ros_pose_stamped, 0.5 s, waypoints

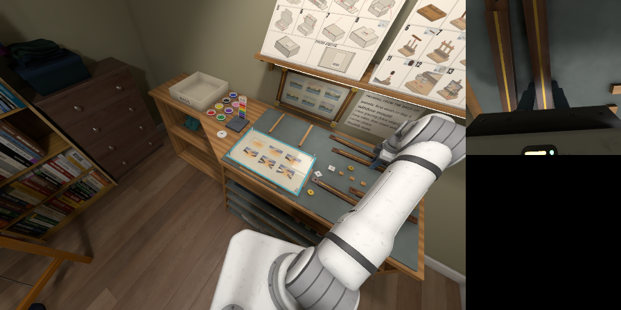R 661 -338 843, 0 0 -100, -95 30 0, 29. Base. Camera -4 173 1526, 59 19 -78, 30 -95 0
pose: {position: {x: 0.6607, y: -0.3384, z: 0.8433}, orientation: {x: 0.590, y: -0.807, z: 0.001, w: 0.001}}
gripper: {position: 0.0293}
base: {forward: 0.0000, left: 0.0000, turn_left: 0.000}

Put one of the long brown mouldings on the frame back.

pose: {position: {x: 0.6599, y: -0.2788, z: 0.8840}, orientation: {x: 0.590, y: -0.807, z: 0.002, w: 0.001}}
gripper: {position: 0.0209}
base: {forward: -0.0002, left: 0.0000, turn_left: 0.000}
